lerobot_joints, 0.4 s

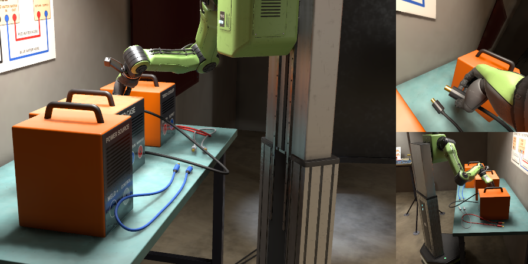R joints -19 47 127 -110 127, 331 -446 161, 30 -15 -94, -28 -96 7, 20, tips 15 28 124, 23 64 126, 5 63 125, -10 43 55. Torso joints 862. Base. Camera 736 1395 588, -34 -90 -27, -93 35 1
{"j1.pos": -18.6, "j2.pos": 47.1, "j3.pos": 126.8, "j4.pos": -109.7, "j5.pos": 127.2, "grip.pos": 21, "thumb_x.pos": 15.3, "thumb_y.pos": 28.5, "thumb_z.pos": 124.1, "index_x.pos": 22.8, "index_y.pos": 64.4, "index_z.pos": 125.6, "middle_x.pos": 5.4, "middle_y.pos": 62.9, "middle_z.pos": 124.8, "ring_x.pos": -10.1, "ring_y.pos": 42.9, "ring_z.pos": 55.3, "t1.pos": 862.2, "forward.pos": 0.0, "left.pos": 0.0, "turn_left.pos": 0.0}

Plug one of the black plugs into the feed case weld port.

{"j1.pos": -18.5, "j2.pos": 47.2, "j3.pos": 126.8, "j4.pos": -109.8, "j5.pos": 127.1, "grip.pos": 5, "thumb_x.pos": 18.3, "thumb_y.pos": 65.5, "thumb_z.pos": 108.1, "index_x.pos": 20.4, "index_y.pos": 43.2, "index_z.pos": 117.6, "middle_x.pos": 5.1, "middle_y.pos": 46.4, "middle_z.pos": 116.7, "ring_x.pos": -10.1, "ring_y.pos": 42.9, "ring_z.pos": 55.3, "t1.pos": 881.4, "forward.pos": 0.0, "left.pos": 0.0, "turn_left.pos": 0.0}
